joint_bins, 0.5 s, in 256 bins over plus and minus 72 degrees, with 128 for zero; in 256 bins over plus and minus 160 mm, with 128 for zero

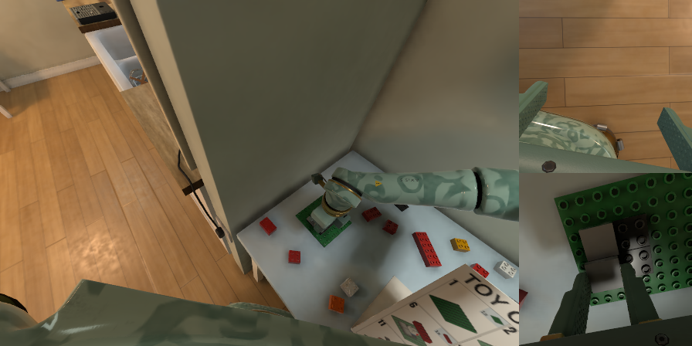R joints 81 31 -112 103 -134 76 12, 401 -136 781, 0 -1 -100, 72 -70 0, 31. L joints -38 2 -1 74 -10 -52 -21, -59 315 513, -20 30 -93, 84 55 0, 110. Torso joints 335. Base. Camera 139 12 1362, 58 10 -81, 16 -99 0

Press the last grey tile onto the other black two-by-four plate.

126 128 128 127 127 127 129 48 128 128 128 128 128 128 128 255 128 128 128 128
